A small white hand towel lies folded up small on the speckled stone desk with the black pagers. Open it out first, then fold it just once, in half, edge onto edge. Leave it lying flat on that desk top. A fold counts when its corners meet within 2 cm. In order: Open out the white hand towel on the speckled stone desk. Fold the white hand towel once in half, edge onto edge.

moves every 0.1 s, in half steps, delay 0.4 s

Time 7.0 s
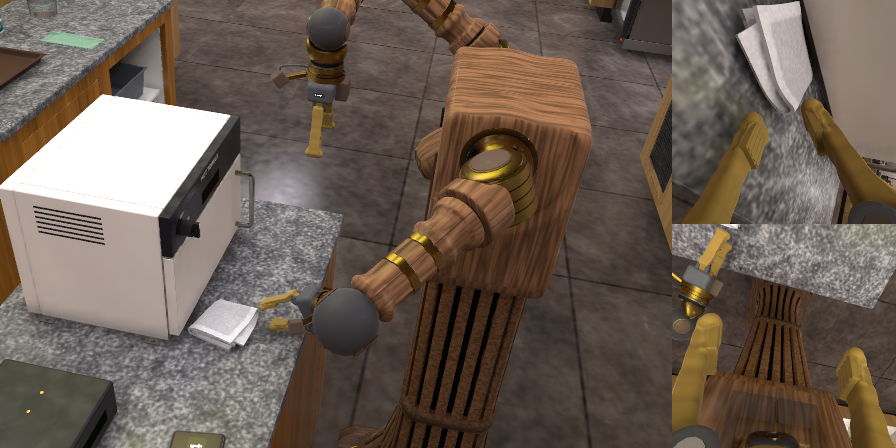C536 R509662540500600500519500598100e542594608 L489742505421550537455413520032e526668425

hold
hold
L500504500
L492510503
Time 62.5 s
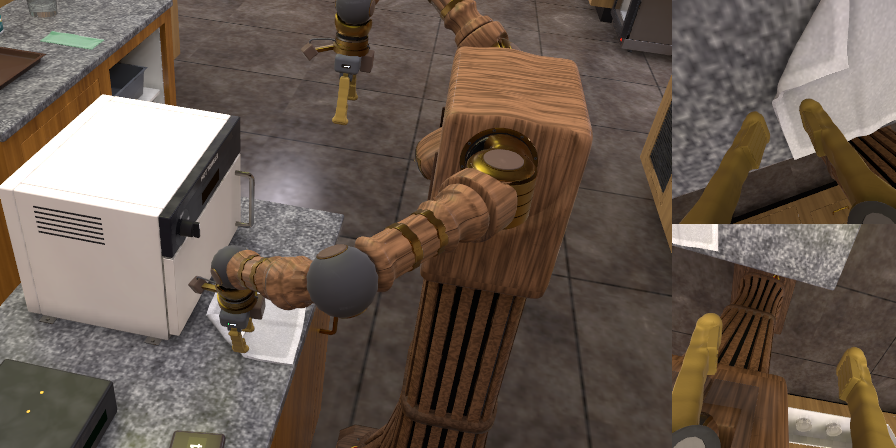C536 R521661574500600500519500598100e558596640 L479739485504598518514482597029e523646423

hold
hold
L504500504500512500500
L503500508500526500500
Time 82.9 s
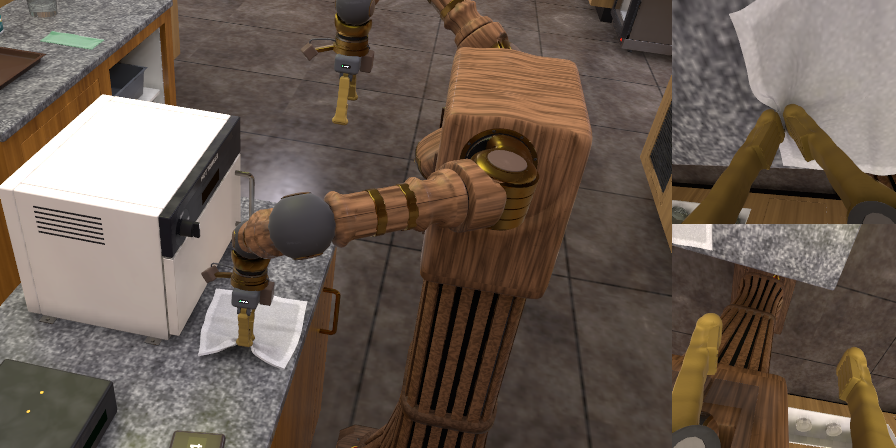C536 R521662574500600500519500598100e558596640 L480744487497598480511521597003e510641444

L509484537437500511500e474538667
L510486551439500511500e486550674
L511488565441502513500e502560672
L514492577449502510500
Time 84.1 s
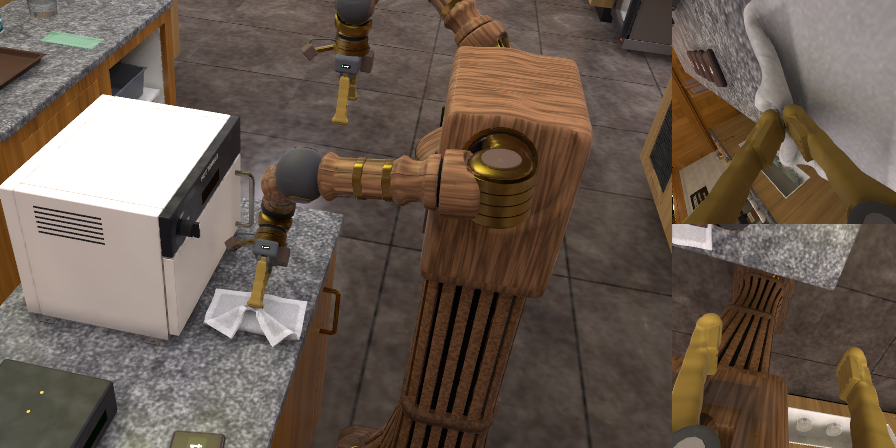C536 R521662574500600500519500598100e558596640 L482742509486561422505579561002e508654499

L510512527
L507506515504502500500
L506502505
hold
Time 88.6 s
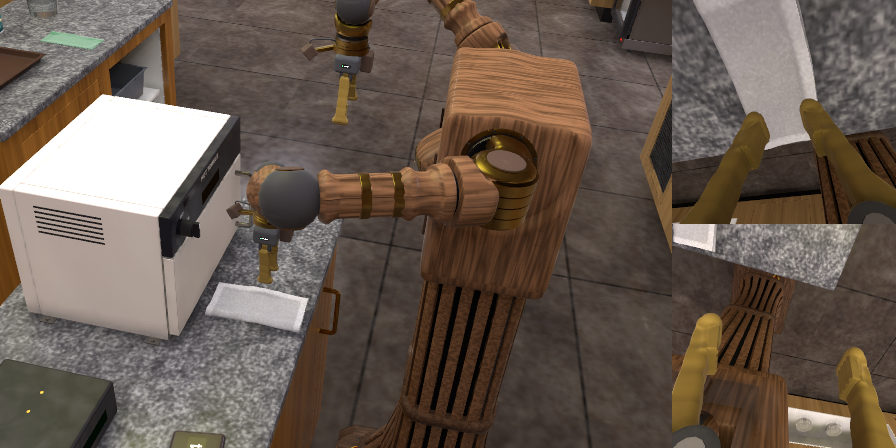C536 R521662574500600500519500598100e559596640 L487732523499600494519507598030e505641461

L550444448506500500540
L559432439508500497525
L561428437508500497523e531474417
L556438443506500498500
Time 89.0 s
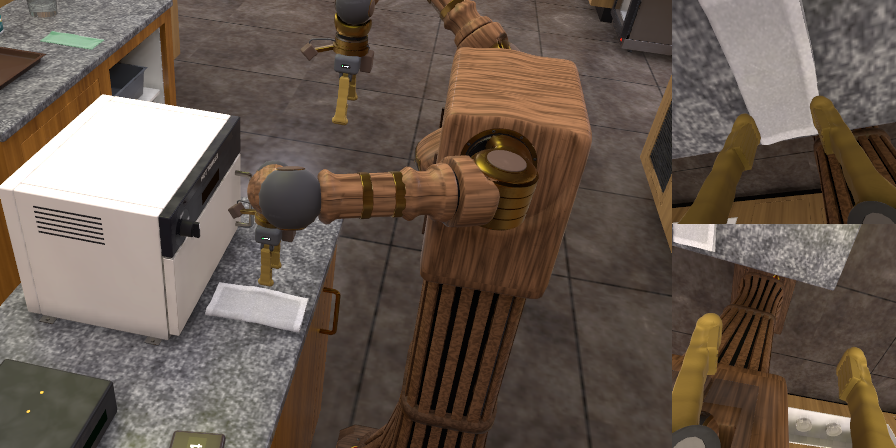C536 R521662574500600500519500598100e559596640 L489730522499600494519506598056e505640459

L543452456504500498500
L528472472
hold
L508494495
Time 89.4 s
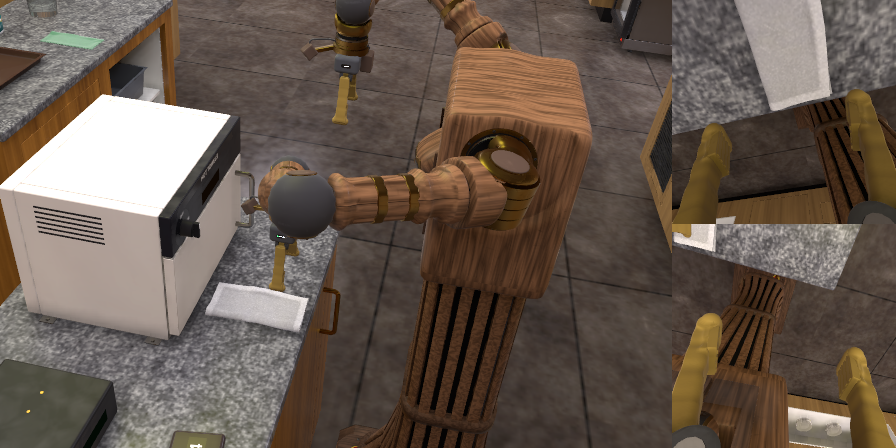C536 R521661574500600500519500598100e558596640 L497720513499600499519501598100e509633446

L506496500500500500500
L504498500
hold
hold
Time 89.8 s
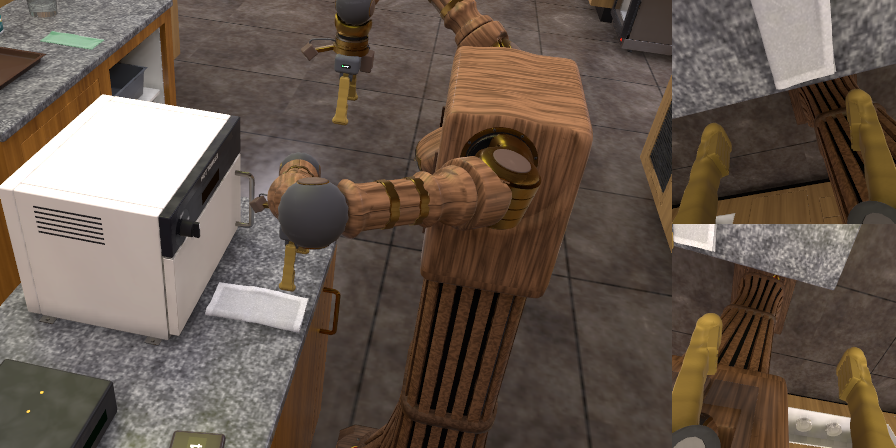C536 R521662574500600500519500598100e558596640 L501715508500600500519500598100e513631438

hold
hold
hold
hold
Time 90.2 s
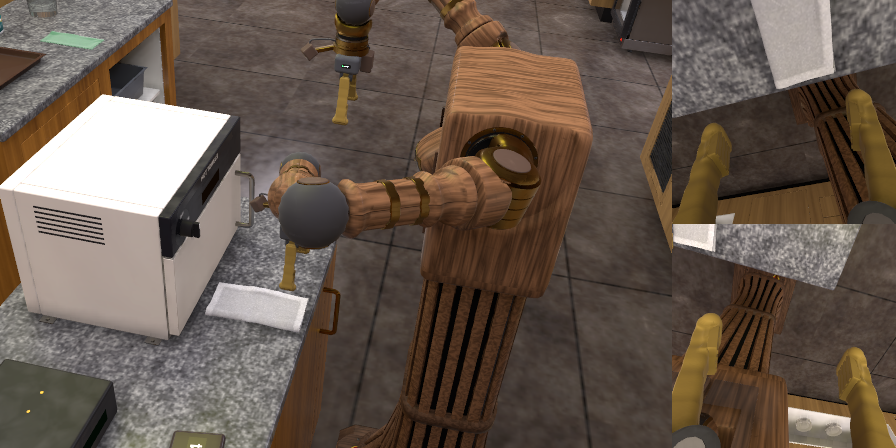C536 R521662574500600500519500598100e558596640 L501715508500600500519500598100e513631438

hold
hold
hold
hold
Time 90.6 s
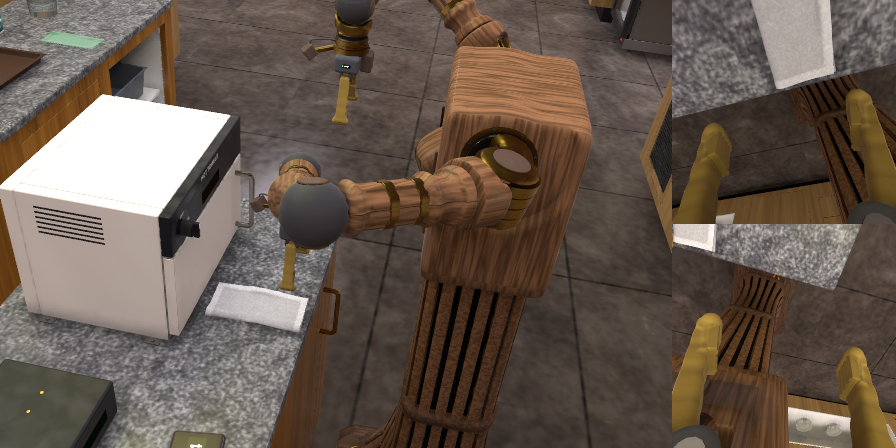C536 R521662574500600500519500598100e558596640 L501715508500600500519500598100e513631438

done
